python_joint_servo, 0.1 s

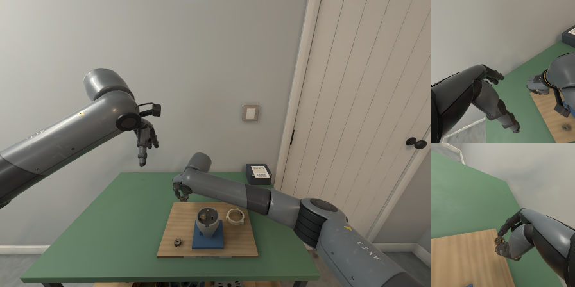R joints 69 29 -62 82 56 -60 30, 668 66 91, 0 0 -100, 79 61 0, 9, tips 15 27 123, 25 61 125, 6 45 64, -14 42 57. L joints 75 60 -40 109 67 -98 57, 606 148 338, 0 0 -100, -100 0 0, 96, tips 17 13 122, 29 -106 123, 6 -107 125, -18 -107 121. Torso joints 593. Base. Camera 142 -11 563, 91 -11 -40, -12 -99 0
right.servo_j([1.210, 0.501, -1.088, 1.440, 0.974, -1.055, 0.525])
right.gripper.move(0.009)
right.move_thumb(0.015, 0.027, 0.123)
right.move_index(0.025, 0.061, 0.125)
right.move_middle(0.006, 0.045, 0.064)
right.move_ring(-0.014, 0.042, 0.057)
left.servo_j([1.316, 1.041, -0.703, 1.902, 1.167, -1.703, 0.999])
left.gripper.move(0.096)
left.move_thumb(0.017, 0.013, 0.122)
left.move_index(0.029, -0.106, 0.123)
left.move_middle(0.006, -0.107, 0.125)
left.move_ring(-0.018, -0.107, 0.121)
torso.move(0.593)
base.move(0.000, 0.000, 0.000)

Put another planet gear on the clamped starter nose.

right.servo_j([1.249, 0.592, -1.038, 1.541, 1.107, -1.110, 0.432])
right.gripper.move(0.000)
right.move_thumb(0.018, 0.040, 0.120)
right.move_index(0.024, 0.048, 0.121)
right.move_ring(-0.013, 0.042, 0.056)
left.servo_j([1.314, 1.042, -0.703, 1.904, 1.165, -1.702, 1.001])
torso.move(0.594)
